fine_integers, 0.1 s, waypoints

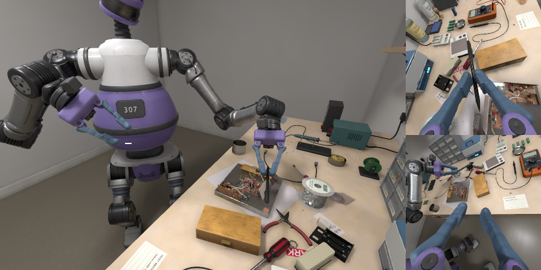R 533 31 282, 24 76 -61, 50 -63 -59, 28. L 600 412 153, 68 -32 -66, -50 -86 -9, 5. Camera 971 146 466, -88 19 -43, 21 98 -1
53343,3084,28181,-22325,-4730,-5590,2785,60018,41226,15303,26348,-7635,12315,513

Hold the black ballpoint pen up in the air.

55930,5614,26181,-22875,-980,-4824,2784,61462,33772,16303,26197,-7463,12346,315
